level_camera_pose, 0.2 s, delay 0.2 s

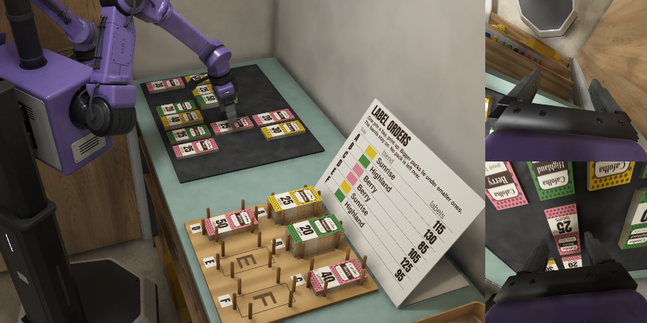R -45 911 1411, 17 98 6, -33 0 94, 69. L -492 896 1523, 0 100 0, -64 0 77, 94. Base. Camera 1831, 0 62 79, 100 0 0
R489728603517598506467500594069 L377724631500600500436500577094 B500500500

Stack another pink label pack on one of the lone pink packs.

R489731603517598506467500594069
